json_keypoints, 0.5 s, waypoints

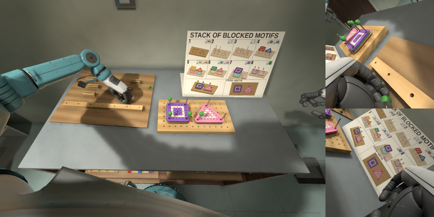R 556 -452 121, 8 9 -99, 71 69 12, 9, tips 18 30 107, 18 64 107, 7 43 74. L 496 303 26, 0 0 -100, 2 100 0, 9, tips 16 -35 124, 24 -60 125, 6 -57 125. Base. Head 14 55. Camera 159 17 519, 56 14 -82, 24 -97 0
{"right": {"points": [545.9, -462.7, 240.5, 545.5, -462.0, 119.6, 566.4, -441.7, 123.2], "thumb": [17.7, 29.5, 106.5], "index": [17.7, 64.4, 107.4], "middle": [6.6, 43.4, 73.9]}, "left": {"points": [495.6, 302.6, 146.3, 495.9, 317.2, 26.3, 495.2, 288.7, 26.2], "thumb": [15.6, -35.0, 123.8], "index": [23.5, -59.6, 125.4], "middle": [6.5, -57.4, 125.4]}, "base": [0.0, 0.0, 0.000], "head": [0.244, 0.960]}

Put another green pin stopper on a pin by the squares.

{"right": {"points": [546.1, -462.5, 240.6, 545.6, -461.8, 119.7, 566.6, -441.4, 123.3], "thumb": [17.6, 29.5, 106.6], "middle": [6.6, 43.7, 73.5]}, "left": {"points": [495.8, 301.6, 167.2, 496.0, 311.9, 47.3, 495.5, 291.9, 47.2], "thumb": [16.3, -41.9, 121.6], "index": [22.8, -56.0, 124.4], "middle": [5.6, -53.3, 123.4]}, "base": [0.0, 0.2, 0.000], "head": [0.243, 0.960]}
